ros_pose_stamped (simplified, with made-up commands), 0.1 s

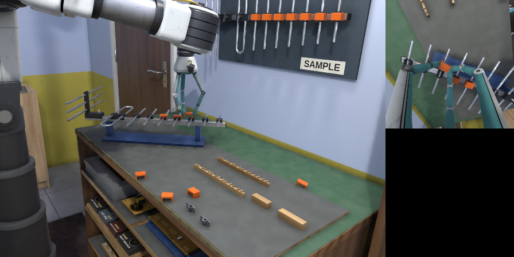R 587 -1 143, -1 0 -100, -60 80 0, 17, tips 0 -34 201, 5 3 199, -5 3 199. Base. Camera -85 -903 453, 59 75 -32, 79 -61 2
pose: {position: {x: 0.5869, y: -0.0006, z: 0.1431}, orientation: {x: 0.316, y: -0.949, z: 0.001, w: 0.003}}
gripper: {position: 0.0174}
thumb: {thumb_x: 0.0000, thumb_y: -0.0335, thumb_z: 0.2009}
index: {index_x: 0.0051, index_y: 0.0034, index_z: 0.1987}
middle: {middle_x: -0.0046, middle_y: 0.0034, middle_z: 0.1991}
base: {forward: 0.0000, left: 0.0000, turn_left: 0.000}

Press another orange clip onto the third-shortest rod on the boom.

pose: {position: {x: 0.6136, y: 0.0208, z: 0.1422}, orientation: {x: 0.377, y: -0.926, z: 0.002, w: -0.001}}
gripper: {position: 0.0163}
thumb: {thumb_x: 0.0000, thumb_y: -0.0078, thumb_z: 0.1949}
index: {index_x: -0.0088, index_y: -0.0153, index_z: 0.1894}
middle: {middle_x: 0.0083, middle_y: -0.0163, middle_z: 0.1898}
base: {forward: 0.0000, left: 0.0001, turn_left: 0.000}
